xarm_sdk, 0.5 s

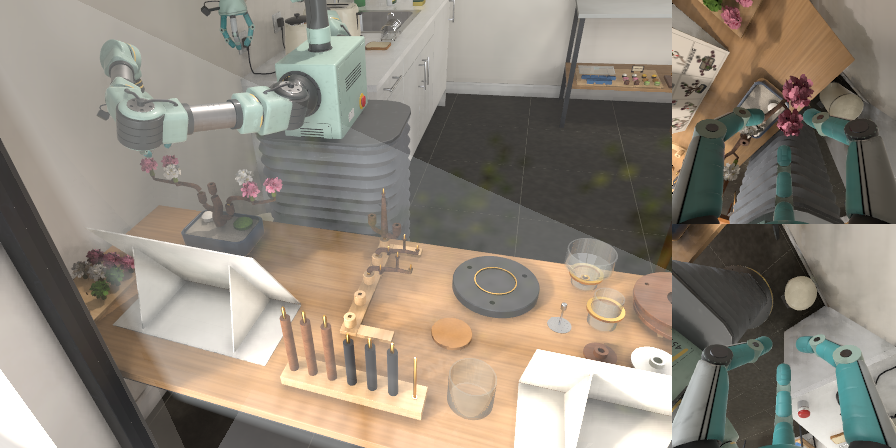R 365 -154 1180, 0 0 -100, 40 -92 0, 33, tips 0 -24 146, 21 12 146, -21 12 146. L 411 317 1035, -5 -1 -100, 94 -35 -5, 51, tips 0 34 146, 29 -17 147, -29 -17 146. Base. Camera -484 1294 1577, 30 -77 -57, -95 -31 -8
right.set_servo_cartesian([365.1, -153.9, 1179.5, -179.8, 0.0, 23.4])
right.set_gripper_position(196)
right.move_thumb(0.0, -24.2, 146.4)
right.move_index(21.1, 12.3, 146.4)
right.move_middle(-21.5, 12.1, 146.2)
left.set_servo_cartesian([410.6, 317.0, 1034.9, -177.4, 1.5, 69.6])
left.set_gripper_position(308)
left.move_thumb(0.0, 33.5, 146.4)
left.move_index(29.2, -16.9, 146.5)
left.move_middle(-29.5, -16.7, 146.2)
base.move(0.0, 0.0, 0.0)

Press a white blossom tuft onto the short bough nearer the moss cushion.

right.set_servo_cartesian([365.3, -153.1, 1179.5, -179.8, 0.0, 23.3])
right.set_gripper_position(198)
right.move_thumb(0.0, -24.1, 146.4)
right.move_index(21.2, 12.4, 146.4)
right.move_middle(-21.8, 12.3, 146.2)
left.set_servo_cartesian([470.4, 420.8, 997.3, -178.2, 0.9, 73.2])
left.set_gripper_position(310)
left.move_thumb(0.0, 33.8, 146.3)
left.move_index(29.7, -17.1, 146.5)
left.move_middle(-29.3, -16.5, 146.2)
